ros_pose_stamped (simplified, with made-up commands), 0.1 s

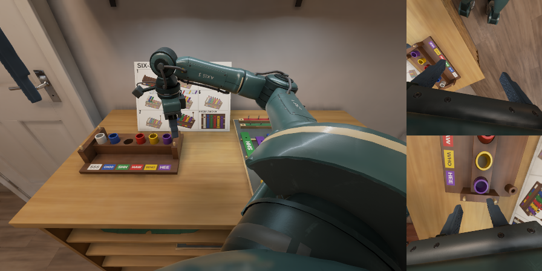R 448 -320 128, 0 1 -100, 85 -52 0, 49. L 353 -2 369, 0 0 -100, 0 100 0, 110. Base. Head -48 38. Camera 87 -64 442, 52 -59 -62, -75 -67 0
right_pose: {position: {x: 0.4479, y: -0.3197, z: 0.1282}, orientation: {x: -0.872, y: -0.489, z: -0.002, w: 0.002}}
right_gripper: {position: 0.0492}
left_pose: {position: {x: 0.3527, y: -0.0017, z: 0.3692}, orientation: {x: 0.000, y: 1.000, z: -0.001, w: 0.000}}
left_gripper: {position: 0.1100}
base: {forward: 0.0000, left: 0.0000, turn_left: 0.000}
head: {pan: -0.842, tilt: 0.670}

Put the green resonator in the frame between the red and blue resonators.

right_pose: {position: {x: 0.4198, y: -0.3649, z: 0.1292}, orientation: {x: -0.881, y: -0.474, z: -0.002, w: 0.002}}
left_pose: {position: {x: 0.3527, y: -0.0015, z: 0.3693}, orientation: {x: 0.000, y: 1.000, z: 0.000, w: 0.000}}
head: {pan: -0.840, tilt: 0.669}
